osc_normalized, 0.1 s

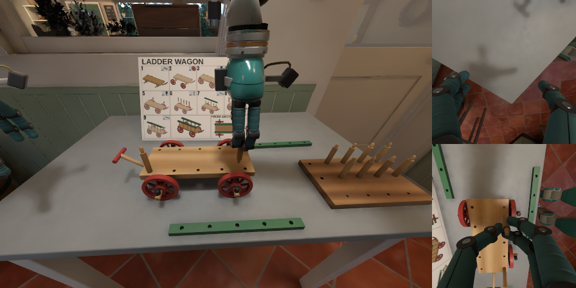R 436 -64 886, -4 -2 -100, -100 -4 4, 0, tips 0 -9 145, 12 12 148, -12 3 144. L 439 379 881, 1 0 -100, -85 -53 0, 118, tips 0 69 145, 12 -67 147, -12 -67 147. Base. Head -3 36. Camera 196 -5 1052, 81 -4 -58, -5 -100 0

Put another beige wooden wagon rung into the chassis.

[-0.001, 0.138, 0.017, -0.009, 0.001, 0.043, 1.00, 0.000, 0.000, 0.000, 0.000, 0.000, 0.000, 0.000, 0.000, 0.000, 0.000, 0.000, 0.000, 0.000, 0.000, 0.000, -0.88, 0.000, 0.000, 0.000, 0.000, 0.000, 0.000, 0.000, 0.000, 0.000, 0.000, 0.000, 0.000, 0.000, 0.000]
